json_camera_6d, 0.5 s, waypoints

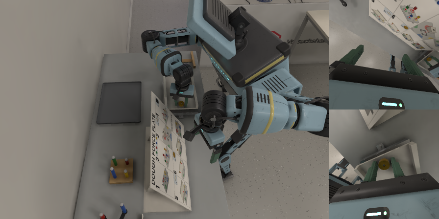R 85 -30 1227, 2 63 77, -99 -12 12, 38. L 139 124 827, 1 63 77, -37 -72 59, 110. Base. Camera 1006, -1 -63 -77
{"right": {"position": [0.085, -0.030, 1.227], "rotation": [-0.165, 0.766, -0.621, -0.986, -0.118, 0.116], "gripper": 0.038}, "left": {"position": [0.139, 0.124, 0.827], "rotation": [-0.928, 0.292, -0.231, -0.373, -0.716, 0.590], "gripper": 0.110}, "base": [0.000, 0.000, 0.000]}

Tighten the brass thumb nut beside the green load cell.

{"right": {"position": [0.085, -0.030, 1.227], "rotation": [0.110, 0.771, -0.627, -0.994, 0.095, -0.057], "gripper": 0.000}, "left": {"position": [0.139, 0.124, 0.826], "rotation": [-0.928, 0.292, -0.231, -0.373, -0.716, 0.590], "gripper": 0.110}, "base": [0.000, 0.000, 0.000]}
